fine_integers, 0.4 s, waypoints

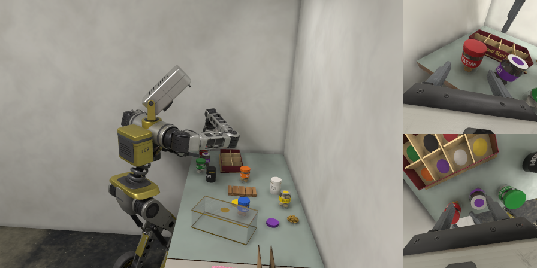R 456 -26 128, 1 0 -100, -81 -58 -1, 72. L 436 90 50, 85 -39 -34, -42 -91 0, 84. Base. Camera -955 -1383 938, 66 67 -35, 72 -70 2
45570,-2646,12760,-27891,14336,-185,7222,43586,8994,4981,23351,-5108,16285,8373,0,0,0

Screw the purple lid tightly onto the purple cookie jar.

40376,-16767,12745,-28056,14188,-62,7222,43552,9002,5001,23349,-5104,16285,8373,-1,2,-3
